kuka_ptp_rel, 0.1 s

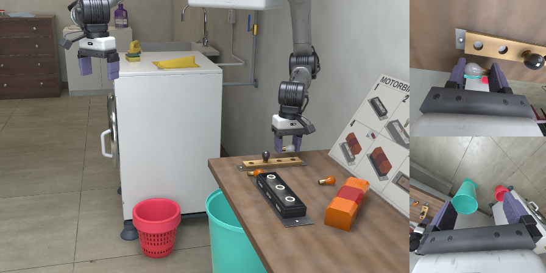R joints 56 32 -64 94 62 -97 54, 536 -163 272, 0 0 -100, 0 -100 0, 94. L joints -24 1 13 114 6 -91 31, 237 319 41, 0 0 -100, 68 -73 0, 47. Torso joints 596. Base. Camera 1413 699 532, -81 -47 -35, -51 86 2

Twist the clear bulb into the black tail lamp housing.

R: PTP_REL {A1 -0.03, A2 0.07, A3 0.00, A4 0.07, A5 0.01, A6 -0.01, A7 0.01}
L: PTP_REL {A1 1.90, A2 1.10, A3 0.73, A4 -1.50, A5 0.85, A6 -0.71, A7 -0.46}
L: GRIP(45.0)
